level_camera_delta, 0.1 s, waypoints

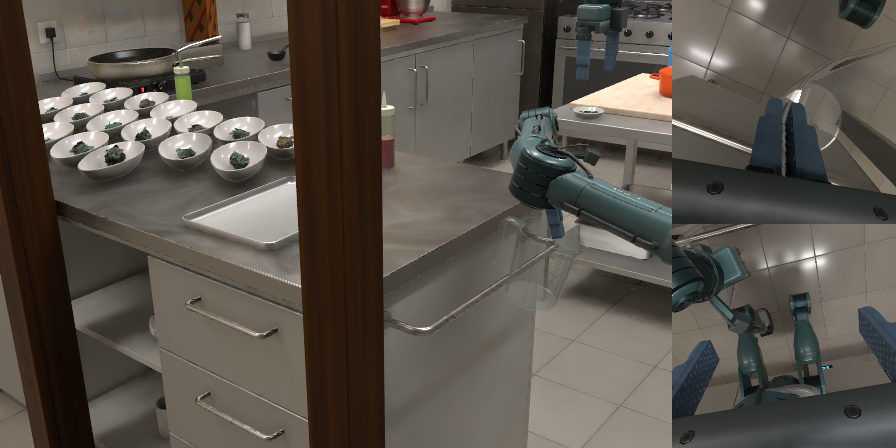R 482 281 1522, 0 100 0, 65 0 76, 110. L 408 575 1441, 20 97 -13, -48 -2 -88, 5. Camera 1489, -1 36 93, 100 3 0

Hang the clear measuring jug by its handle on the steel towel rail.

R500500500 L504538496510500512495
